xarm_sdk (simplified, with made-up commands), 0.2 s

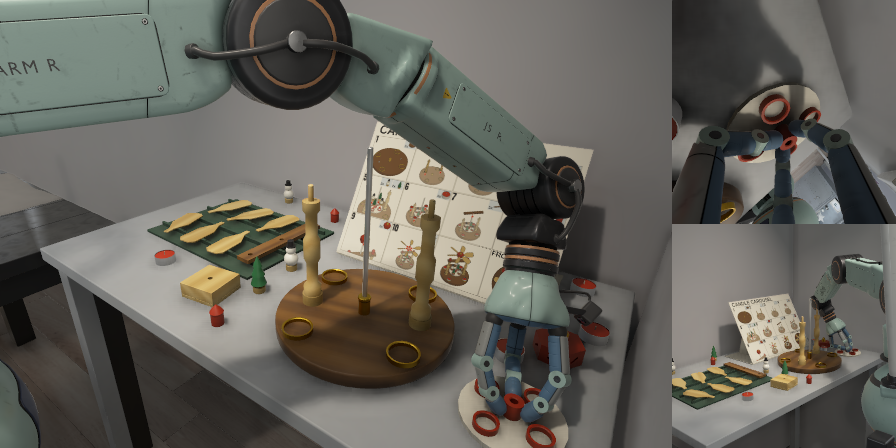R 386 -452 20, -51 -14 -85, -82 -21 53, 12, tips 0 -10 132, 14 6 147, -15 7 147. Base. Camera -28 -480 399, 76 50 -40, 55 -83 1
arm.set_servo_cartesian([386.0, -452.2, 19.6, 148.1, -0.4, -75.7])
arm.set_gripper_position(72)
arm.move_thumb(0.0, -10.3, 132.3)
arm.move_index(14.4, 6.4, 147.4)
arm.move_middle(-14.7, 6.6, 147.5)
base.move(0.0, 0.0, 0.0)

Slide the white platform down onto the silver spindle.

arm.set_servo_cartesian([386.0, -452.2, 36.6, 148.1, -0.4, -75.7])
arm.set_gripper_position(0)
arm.move_thumb(-1.0, -9.0, 131.7)
arm.move_index(0.2, 1.0, 140.9)
arm.move_middle(-0.4, 1.2, 141.0)
